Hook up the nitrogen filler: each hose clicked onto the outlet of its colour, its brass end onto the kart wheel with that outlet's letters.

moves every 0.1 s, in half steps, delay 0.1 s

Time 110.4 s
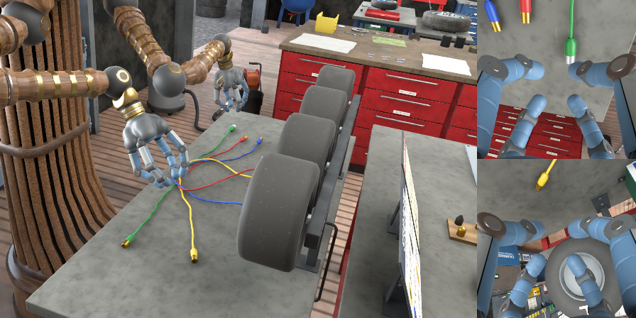C528 R465651496554577466581441497049t500466679i533499679m500534679r466500679e343578458 L512676699528596510413529460047t500533679i534500679m500467679r466500679e453619597

R457478413493514505500e436462507
R457478411495514505500e445458513
R457480413495512507500e451460514
R456480417493510507500e453464514
R461478422493510507500
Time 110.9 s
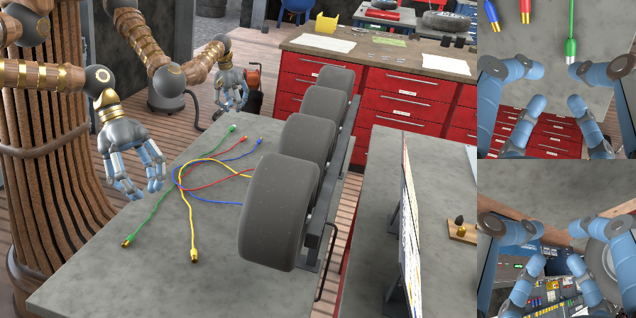C528 R453646471545578457583446490049t500466679i533499679m500534679r466500679e326567461 L512676699528596510413529460047t500533679i534500679m500467679r466500679e453619597

R465484433495510507500
R471484444495508507500
R475488457e482478509
R483490471498502502500
hold
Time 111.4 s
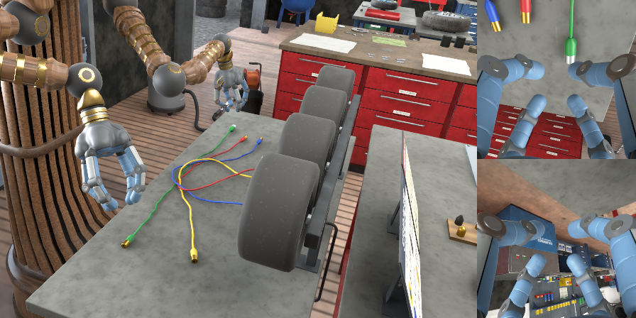C528 R444643454538578451586450487049t500466679i533499679m500534679r466500679e319561464 L512676699528596510413529460047t500533679i534500679m500467679r466500679e453619597

hold
hold
hold
hold
R499498506
